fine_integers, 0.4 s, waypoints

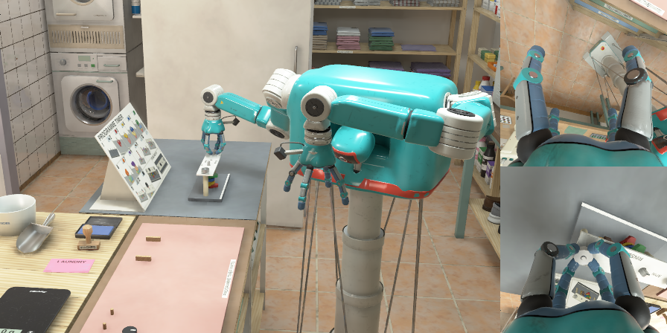R -213 -679 117, 0 -1 -100, 100 1 0, 21, tips 0 -17 121, 17 0 122, 0 17 122, -18 0 122. L 418 24 330, 0 0 -100, 0 -100 0, 126, tips 0 73 123, 73 0 123, 0 -73 123, -73 0 123. Base. Camera 1643 571 902, -81 -47 -35, -51 86 0
-21311,-67947,11676,22067,22345,-116,2089,0,-1716,12149,1720,0,12198,0,1714,12173,-1769,0,12231,41763,2424,32951,-31415,0,16,12610,0,7271,12313,7280,0,12308,0,-7279,12309,-7280,0,12308,0,0,0

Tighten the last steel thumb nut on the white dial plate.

-21299,-68090,11892,29494,10612,-142,589,0,-470,11501,-329,0,11048,0,-239,11073,431,0,10981,41889,2416,32914,-31416,-2,12,12610,0,7274,12311,7281,0,12308,0,-7281,12307,-7280,0,12308,-86,-12,0
